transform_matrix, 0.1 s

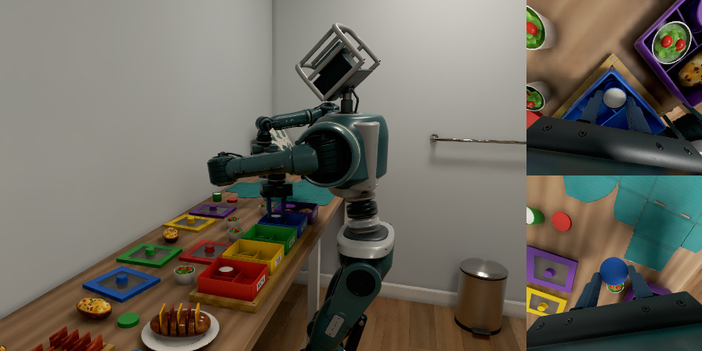R 420 -336 147, 0 1 -100, -84 -55 -1, 47. L 280 -57 58, 0 -1 -100, -84 -54 0, 40. Base. Camera -167 1383 553, 32 -92 -23, -95 -32 -1
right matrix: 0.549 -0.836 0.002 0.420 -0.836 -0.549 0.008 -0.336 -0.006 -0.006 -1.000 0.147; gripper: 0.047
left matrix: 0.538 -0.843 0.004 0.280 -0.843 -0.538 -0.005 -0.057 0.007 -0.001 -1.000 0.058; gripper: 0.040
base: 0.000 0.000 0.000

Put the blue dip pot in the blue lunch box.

right gripper: 0.038
left matrix: 0.538 -0.843 0.005 0.280 -0.843 -0.538 -0.005 -0.057 0.007 -0.001 -1.000 0.049; gripper: 0.039
